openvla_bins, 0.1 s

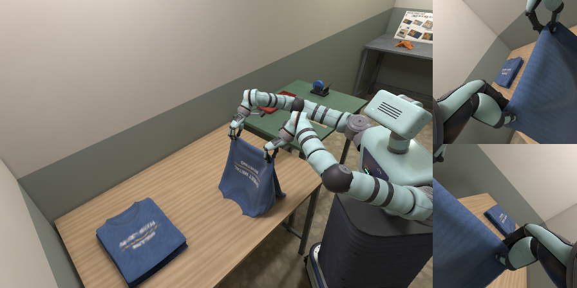R 92 -28 1237, -1 83 56, -78 34 -52, 0, tips 15 34 103, 19 47 105, 4 47 105. L 223 67 1100, -1 83 56, 95 -17 27, 3, tips 13 -25 105, 18 -41 105, 3 -41 106. Base. Camera 1027, -7 -79 -61

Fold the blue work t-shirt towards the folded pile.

128 122 122 126 129 133 0 128 128 128 128 128 128 128 128 128 126 124 121 127 130 133 0 128 128 128 128 128 128 128 128 128 128 128 128
